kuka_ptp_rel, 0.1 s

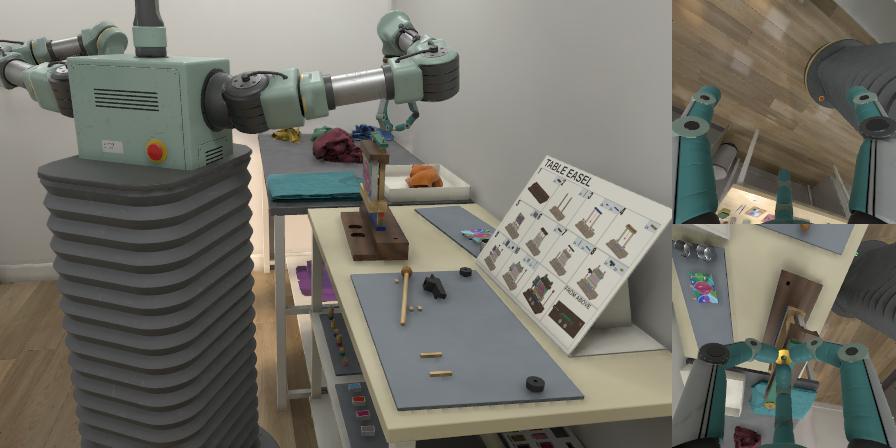R joints 118 72 -99 108 150 -130 -18, 405 -418 317, 2 0 -100, -21 98 -1, 15, tips 0 -15 132, 14 7 132, -14 7 133. L joints 106 76 -86 132 -119 128 -78, 322 351 280, -1 0 -100, 0 -100 0, 142, tips 0 82 146, 72 -41 146, -72 -41 146. Torso joints 393. Base. Camera -999 -752 571, 89 30 -33, 33 -94 2

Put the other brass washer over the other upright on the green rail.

R: PTP_REL {A1 -0.25, A2 -0.39, A3 -0.02, A4 -0.13, A5 0.03, A6 0.19, A7 0.07}
R: GRIP(0.0)
